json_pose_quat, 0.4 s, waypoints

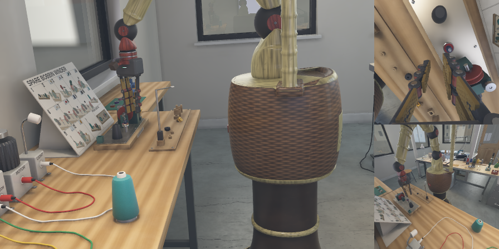R 535 102 112, 1 0 -100, 96 -28 1, 25. Base. Camera -76 1525 471, 27 -92 -28, -96 -26 -7
{"arm": {"position": [0.535, 0.102, 0.112], "rotation": [0.002, 0.801, 0.599, 0.002], "gripper": 0.025}, "base": [0.000, 0.000, 0.000]}

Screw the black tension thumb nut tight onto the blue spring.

{"arm": {"position": [0.431, 0.059, 0.066], "rotation": [0.003, 0.664, 0.747, -0.002], "gripper": 0.031}}
